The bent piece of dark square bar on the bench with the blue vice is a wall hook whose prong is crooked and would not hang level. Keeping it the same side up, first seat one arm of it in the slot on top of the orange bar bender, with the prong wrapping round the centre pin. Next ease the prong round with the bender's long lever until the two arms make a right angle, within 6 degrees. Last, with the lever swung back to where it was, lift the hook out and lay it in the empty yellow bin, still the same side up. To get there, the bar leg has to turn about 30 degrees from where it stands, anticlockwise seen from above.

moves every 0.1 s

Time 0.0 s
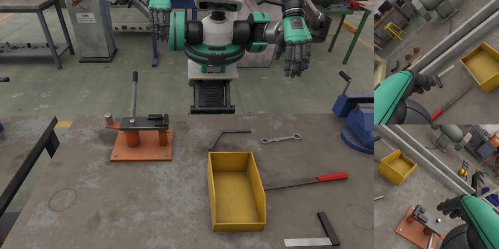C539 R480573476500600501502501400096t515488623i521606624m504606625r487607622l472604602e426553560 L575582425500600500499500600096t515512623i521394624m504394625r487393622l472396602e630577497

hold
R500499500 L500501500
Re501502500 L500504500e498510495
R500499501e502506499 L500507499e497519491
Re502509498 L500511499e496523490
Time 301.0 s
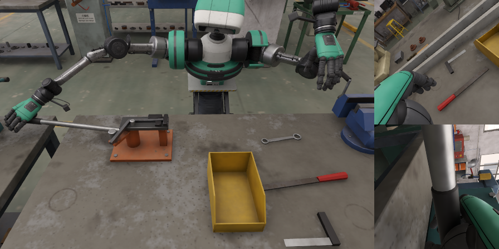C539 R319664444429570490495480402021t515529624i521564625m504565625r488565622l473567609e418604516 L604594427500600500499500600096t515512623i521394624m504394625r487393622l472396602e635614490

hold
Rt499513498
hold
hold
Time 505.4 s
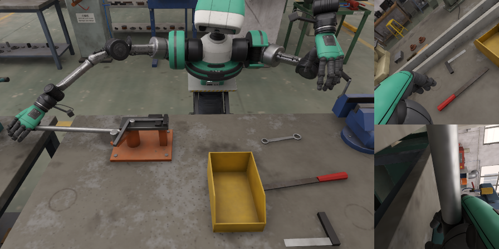C539 R329665431431570483504480402021t515529625i521565625m504565625r488565622l473568609e420605512 L604595426500600500499500600096t515512623i521394624m504394625r487393622l472396602e635614490

Rt502507499
hold
R507501487t502506499
hold
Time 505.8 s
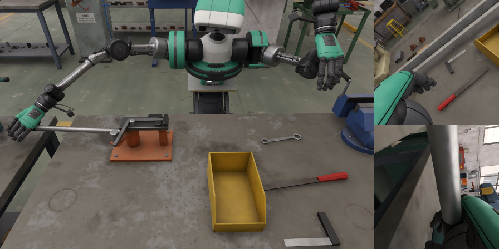C539 R329665431431570483504480402020t515530624i521565625m504565625r488565622l473568609e420605512 L604595426500600500499500600096t515512623i521394624m504394625r487393622l472396602e635614490

hold
hold
Rt502505500
hold
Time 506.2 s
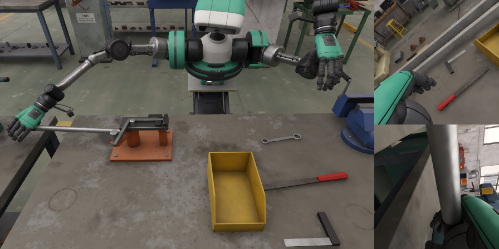C539 R329665431431570483504480402020t515530624i521565625m504565625r488565622l473568609e420605512 L604595426500600500499500600096t515512623i521394624m504394625r487393622l472396602e635614490

hold
hold
Rt502506499
hold
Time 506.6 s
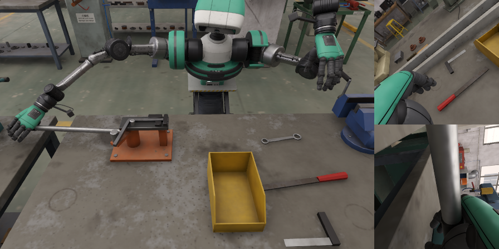C539 R329665431431570483504480402021t515528625i521565625m504565625r488565622l473568609e420605512 L604595426500600500499500600096t515512623i521394624m504394625r487393622l472396602e635614490

hold
hold
hold
hold
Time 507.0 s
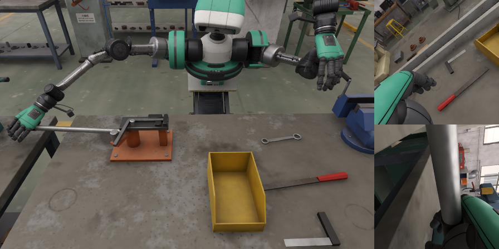C539 R329665431431570483504480402021t515529624i521565625m504565625r488565622l473568609e420605512 L604595426500600500499500600096t515512623i521394624m504394625r487393622l472396602e635614490

hold
hold
hold
hold
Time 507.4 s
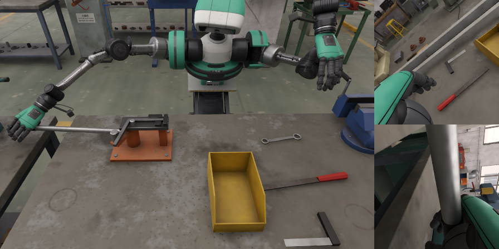C539 R329665431431570483504480402021t515529624i521565625m504565625r488565622l473568609e420605512 L604595426500600500499500600096t515512623i521394624m504394625r487393622l472396602e635614490

hold
hold
hold
hold
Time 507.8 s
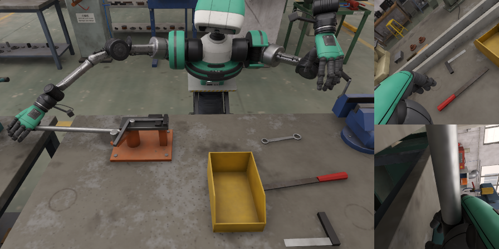C539 R329665431431570483504480402021t515529624i521565625m504565625r488565622l473568609e420605512 L604595426500600500499500600096t515512623i521394624m504394625r487393622l472396602e635614490

R507500487
hold
hold
hold
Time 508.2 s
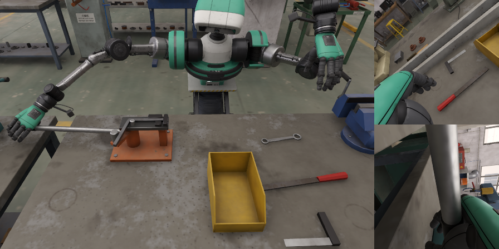C539 R329665431431570483504480402021t515529624i521565625m504565625r488565622l473568609e420605512 L604595426500600500499500600096t515512623i521394624m504394625r487393622l472396602e635614490

Rt502506500
hold
hold
hold
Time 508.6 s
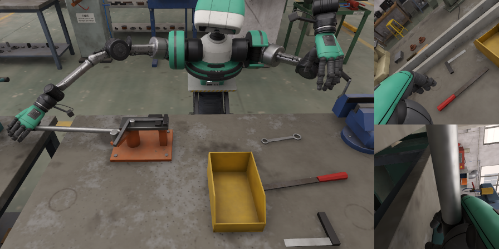C539 R329665431431570483504480402022t515528625i521565625m504565625r488565622l473568609e420605512 L604594426500600500499500600096t515512623i521394624m504394625r487393622l472396602e635614490

hold
hold
hold
Rt502508499
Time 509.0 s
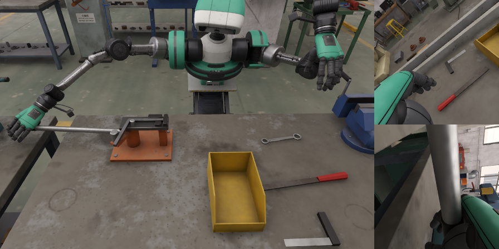C539 R329665431431570483504480402022t515528625i521565625m504565625r488565622l473568609e420605512 L604594426500600500499500600096t515512623i521394624m504394625r487393622l472396602e635614490

hold
hold
hold
hold
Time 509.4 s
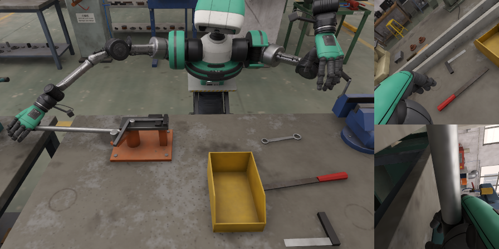C539 R329665431431570483504480402021t515529625i521565625m504565625r488565622l473568609e420605512 L604594426500600500499500600096t515512623i521394624m504394625r487393622l472396602e635614490

Rt503507499
R508501487
hold
hold
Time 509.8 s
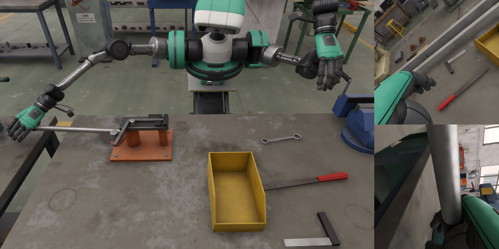C539 R329665431431570483504480402020t515530624i521565625m504565625r488565622l473568609e420605512 L604594426500600500499500600096t515512623i521394624m504394625r487393622l472396602e635614490

R508501487503504501500
hold
R507500487
Rt502505499
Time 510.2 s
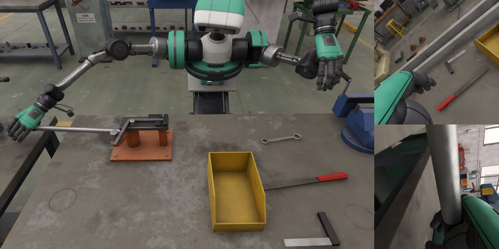C539 R329665431431571482505480402020t515530624i521565625m504565625r488565622l473568609e420605512 L604595426500600500499500600096t515512623i521394624m504394625r487393622l472396602e635614490

R507500487
hold
Rt502505500
hold
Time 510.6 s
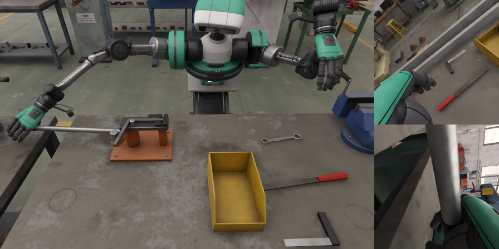C539 R329665431431571482505480402020t515529624i521565625m504565625r488565622l473568609e420605512 L604595426500600500499500600096t515512623i521394624m504394625r487393622l472396602e635614490

R507500487
hold
hold
hold
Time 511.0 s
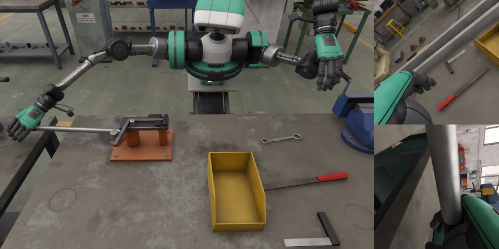C539 R329665431432571483504480402021t514528624i521565625m504565625r488565622l473568609e420605511 L604595426500600500499500600096t515512623i521394624m504394625r487393622l472396602e635614490

hold
hold
hold
hold
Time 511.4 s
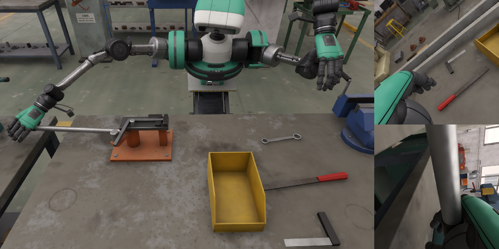C539 R329665431432571483504480402021t514528624i521565625m504565625r488565622l473568609e420605511 L604595426500600500499500600096t515512623i521394624m504394625r487393622l472396602e635614490

hold
hold
Rt503507499
hold
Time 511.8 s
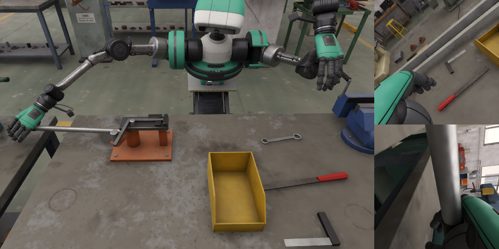C539 R329665431432571483504480402021t514529624i521565625m504565625r488565622l473568609e420605511 L604595426500600500499500600096t515512623i521394624m504394625r487393622l472396602e635614490

hold
hold
hold
hold
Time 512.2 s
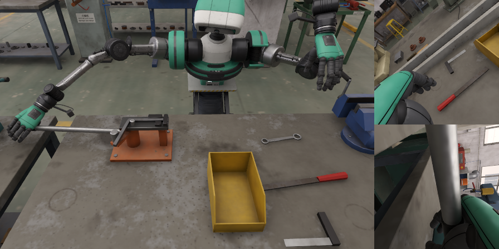C539 R329665431431571483504480402020t515530624i521565625m504565625r488565622l473568609e420605511 L604595426500600500499500600096t515512623i521394624m504394625r487393622l472396602e635614490

hold
hold
hold
Rt502505500
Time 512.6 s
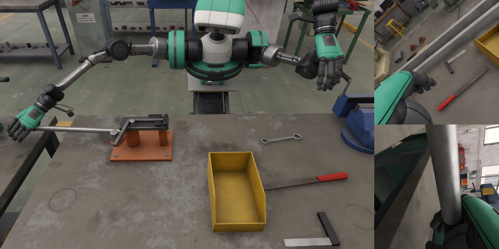C539 R329665431431571483504480402020t515530624i521565625m504565625r488565622l473568609e420605511 L604595426500600500499500600096t515512623i521394624m504394625r487393622l472396602e635614490

R507500486
hold
hold
hold
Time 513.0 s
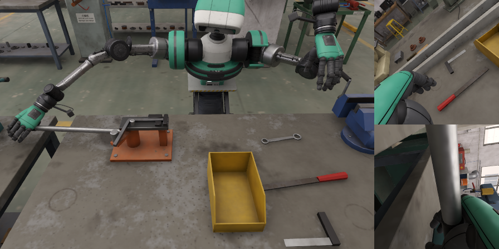C539 R329665431431571482505480402022t514528625i521565625m504565625r488565622l473568609e420605511 L604594426500600500499500600096t515512623i521394624m504394625r487393622l472396602e635614490

R507501487t503507499
hold
hold
hold
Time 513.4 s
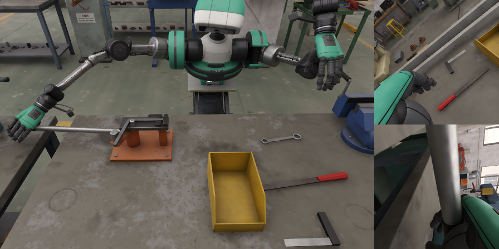C539 R329666431432571482505480402021t514529624i521565625m504565625r488565622l473568609e420605511 L604594426500600500499500600096t515512623i521394624m504394625r487393622l472396602e635614490

hold
Rt503506500
hold
R507500486
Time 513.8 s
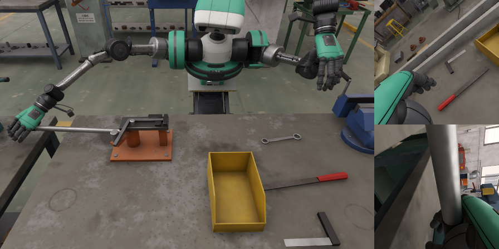C539 R329666431432571483504480402021t514529625i521565625m504565625r488565622l473568609e420605511 L604595426500600500499500600096t515512623i521394624m504394625r487393622l472396602e635614490

hold
hold
hold
hold
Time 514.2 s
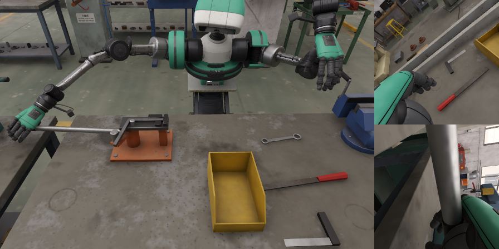C539 R329666431432571482505480402021t514529625i521565625m504565625r488565622l473568609e420605511 L604594426500600500499500600096t515512623i521394624m504394625r487393622l472396602e635614490

hold
hold
R507500486502504502500t503507499
hold
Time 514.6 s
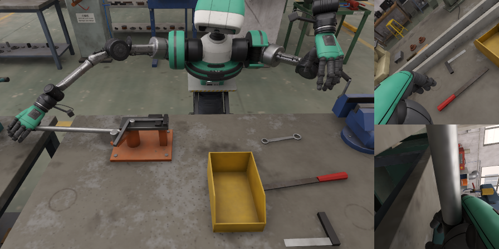C539 R329666431432571482505480402021t514529625i521565625m504565625r488565622l473568609e420605512 L604594426500600500499500600096t515512623i521394624m504394625r487393622l472396602e635614490

hold
hold
hold
Rt503505499
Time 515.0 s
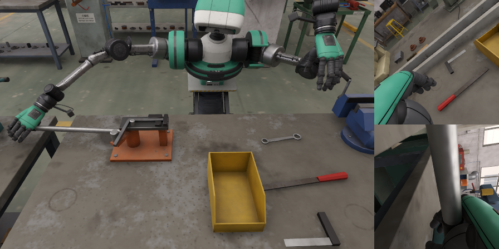C539 R329666431432571482505480402020t514530624i521565625m504565625r488565622l473568609e420605512 L604594426500600500499500600096t515512623i521394624m504394625r487393622l472396602e635614490

hold
hold
hold
hold
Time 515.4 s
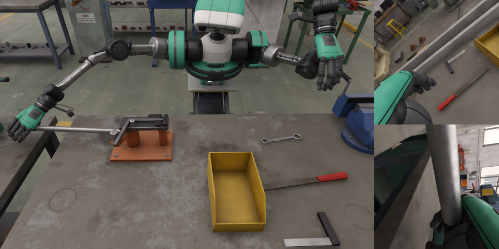C539 R329666431432571482505480402020t515530624i521565625m504565625r488565622l473568609e420605512 L604595426500600500499500600096t515512623i521394624m504394625r487393622l472396602e635614490

Rt503505500
hold
hold
hold
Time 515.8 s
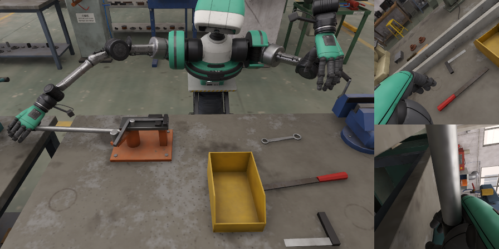C539 R329666431432571482505480402021t514528624i521565625m504565625r488565622l473568609e420605512 L604594426500600500499500600096t515512623i521394624m504394625r487393622l472396602e635614490

Rt503506500
hold
hold
hold
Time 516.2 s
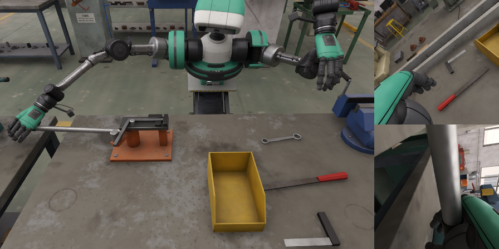C539 R329666431432571482505480402022t514528625i521565625m504565625r488565622l473568609e420605512 L604594426500600500499500600096t515512623i521394624m504394625r487393622l472396602e635614490

hold
Rt503507499
R507500487
Rt503507499
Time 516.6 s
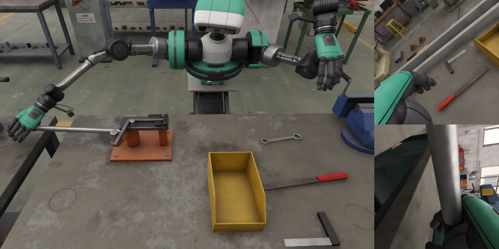C539 R329666431432571482505480402021t514529624i521565625m504565625r488565622l473568609e420605512 L604594426500600500499500600096t515512623i521394624m504394625r487393622l472396602e635614490

hold
hold
hold
hold
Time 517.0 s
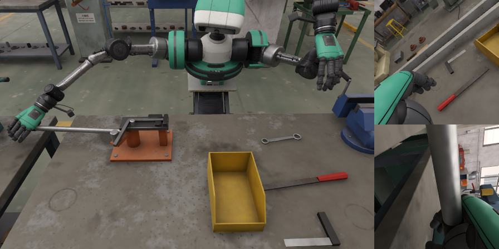C539 R329666431432571482505480402020t514529624i521565625m504565625r488565622l473568609e420605512 L604594426500600500499500600096t515512623i521394624m504394625r487393622l472396602e635614490

hold
hold
hold
hold
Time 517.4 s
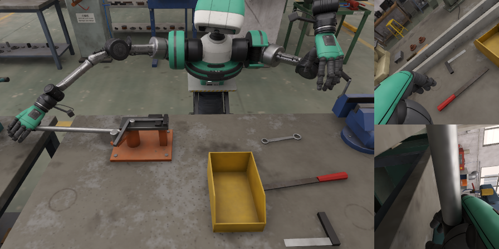C539 R329666431432571482505480402020t514529624i521565625m504565625r488565622l473568609e420605512 L604594426500600500499500600096t515512623i521394624m504394625r487393622l472396602e635614490

R507500486
hold
hold
Rt503505500
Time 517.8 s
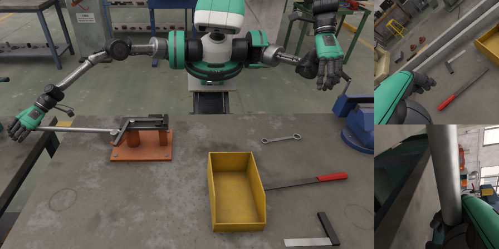C539 R329666431432571482505480402020t514529624i521565625m504565625r488565622l473568609e420605512 L604594426500600500499500600096t515512623i521394624m504394625r487393622l472396602e635614490

hold
R507500487
hold
hold
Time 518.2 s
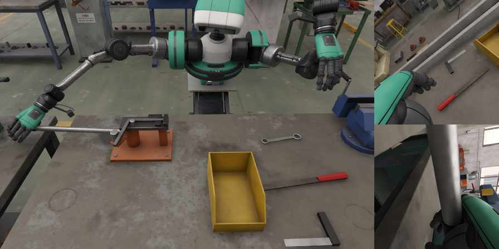C539 R329666431432571482505479402022t514528625i521565625m504565625r488565622l473568609e420605512 L604595426500600500499500600096t515512623i521394624m504394625r487393622l472396602e635614490

hold
hold
Rt503507499
hold
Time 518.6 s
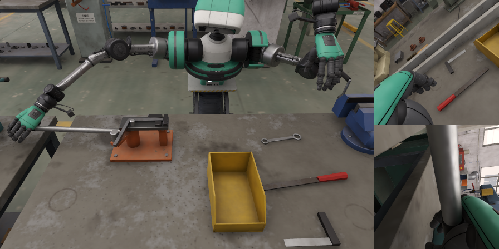C539 R329666431432571482505480402022t514528625i521565625m504565625r488565622l473568609e420605512 L604594426500600500499500600096t515512623i521394624m504394625r487393622l472396602e635614490

R508500486
hold
hold
hold
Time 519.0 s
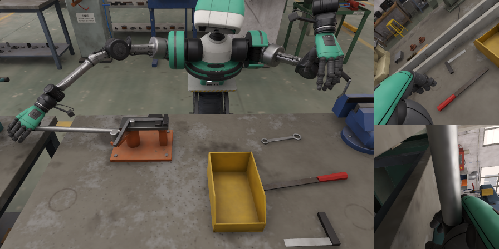C539 R330666431432571482505480402021t514529624i521565625m504565625r488565622l473568609e420605512 L604594426500600500499500600096t515512623i521394624m504394625r487393622l472396602e635614490

R507500487
hold
hold
hold
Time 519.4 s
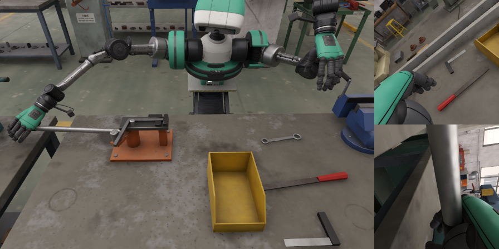C539 R330666431432571482505480402021t515529624i521565625m504565625r488565622l473568609e420605512 L604595426500600500499500600096t515512623i521394624m504394625r487393622l472396602e635614490

hold
R507500486
hold
hold
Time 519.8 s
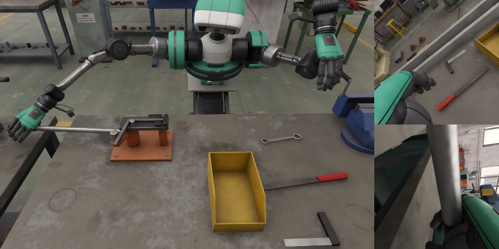C539 R330666430431571482505480402021t515529624i521565625m504565625r488565622l473568609e420605512 L604594426500600500499500600096t515512623i521394624m504394625r487393622l472396602e635614490

hold
Rt503505499
hold
hold
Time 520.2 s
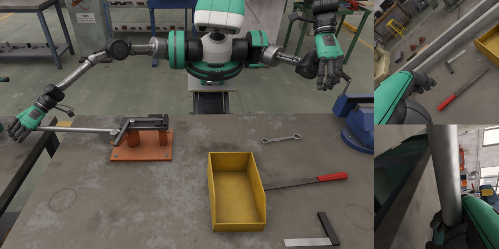C539 R330665430431570481505479402021t515529624i521565625m504565625r488565622l473568609e420605512 L604594426500600500499500600096t515512623i521394624m504394625r487393622l472396602e635614490

Rt502505500
hold
hold
hold
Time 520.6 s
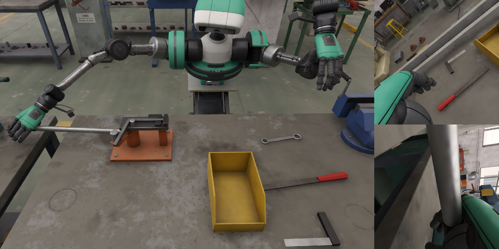C539 R330665430431570481505479402022t514528624i521565625m504565625r488565622l473568609e419605512 L604594426500600500499500600096t515512623i521394624m504394625r487393622l472396602e635614490

hold
Rt503507500
hold
Rt503508499
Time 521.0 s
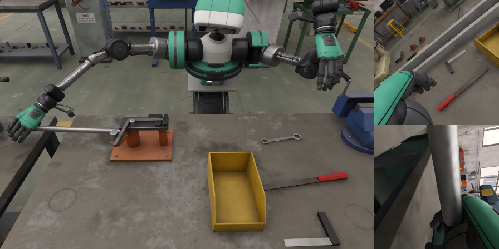C539 R330665430431570481505479402022t514528625i521565625m504565625r488565622l473568609e419605512 L604594426500600500499500600096t515512623i521394624m504394625r487393622l472396602e635614490

hold
Rt503508499
hold
R508500486
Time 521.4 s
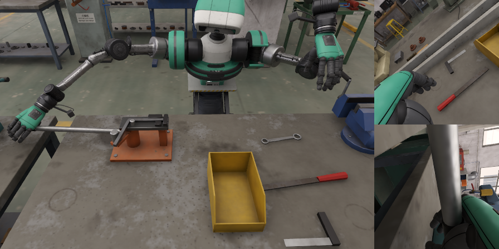C539 R330665430431570481505479402021t515529624i521565625m504565625r488565622l473568609e419605512 L604594426500600500499500600096t515512623i521394624m504394625r487393622l472396602e635614490

hold
hold
hold
hold
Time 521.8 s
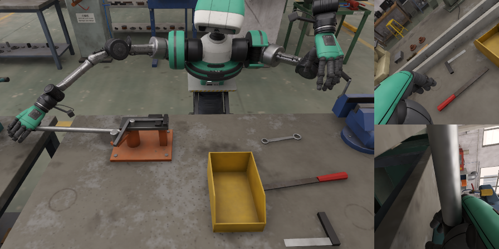C539 R330665430431570481505479402021t515529624i521565625m504565625r488565622l473568609e419605512 L604594426500600500499500600096t515512623i521394624m504394625r487393622l472396602e635614490

hold
hold
hold
hold
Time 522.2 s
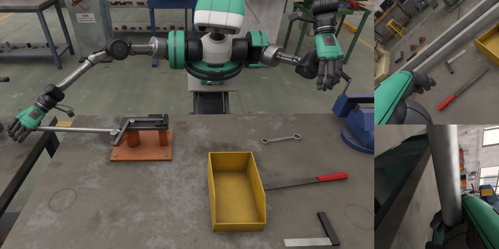C539 R330665430431570481505479402021t515529624i521565625m504565625r488565622l473568609e419605512 L604594426500600500499500600096t515512623i521394624m504394625r487393622l472396602e635614490

hold
hold
R508500486
hold
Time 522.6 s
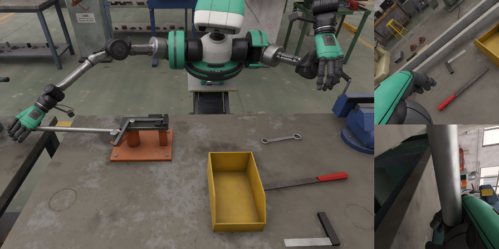C539 R330665430431570481505479402021t515529624i521565625m504565625r488565622l473568609e419605512 L604594426500600500499500600096t515512623i521394624m504394625r487393622l472396602e635614490

hold
hold
hold
hold
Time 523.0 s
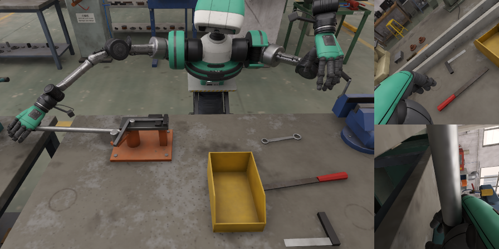C539 R330666430431570481505479402021t515529624i521565625m504565625r488565622l473568609e419605512 L604594426500600500499500600096t515512623i521394624m504394625r487393622l472396602e635614490

R509500486
hold
R508500486502505502500
hold
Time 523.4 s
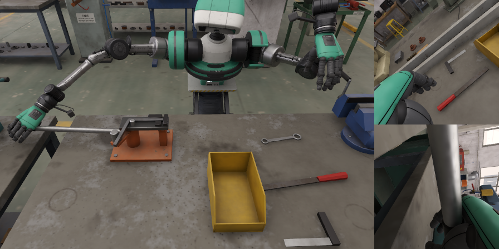C539 R330666430432570481505479402021t514529624i521565625m504565625r488565622l473568609e419605513 L604594426500600500499500600096t515512623i521394624m504394625r487393622l472396602e635614490

Rt503506499
hold
hold
hold
